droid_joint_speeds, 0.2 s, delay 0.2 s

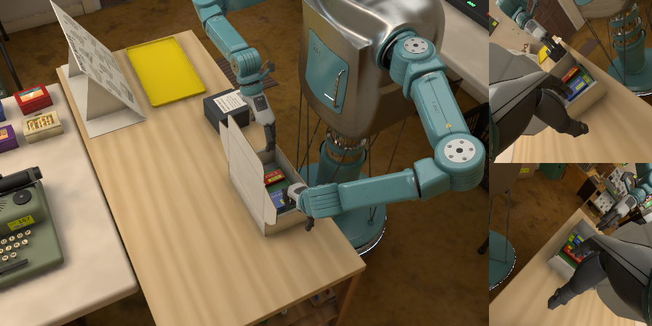R joints 84 23 -93 114 72 -58 3, 360 27 872, 0 -13 -99, 2 99 -13, 96, tips 15 -13 123, 21 105 124, 4 106 126. L joints 92 74 -103 100 -57 59 100, 410 324 866, 0 0 -100, 2 100 0, 70, tips 15 -4 125, 22 -89 125, 4 -89 125. Torso joints 276. Base. Camera 854 893 1899, -29 -58 -76, -89 45 -1

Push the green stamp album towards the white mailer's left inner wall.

[-0.23, -0.04, -0.14, -0.19, -0.24, 0.15, -0.08, 0.00, 0.000, 0.000, 0.000, 0.000, 0.000, 0.000, 0.000, 0.000, 0.000, -0.08, -0.04, -0.01, -0.07, 0.02, -0.05, -0.07, 0.27, 0.000, 0.000, 0.000, 0.000, 0.000, 0.000, 0.000, 0.000, 0.000, 0.000, 0.000, 0.000, 0.00]
